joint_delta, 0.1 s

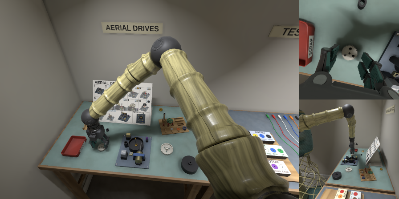R joints 104 16 43 97 -78 -47 -77, 718 -15 868, 0 0 -100, -54 -84 0, 66. Torso joints 775. Base. Head -27 39. Camera 126 -40 1634, 69 -36 -63, -46 -89 0

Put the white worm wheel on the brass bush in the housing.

R494497496495497506500500 B500500500
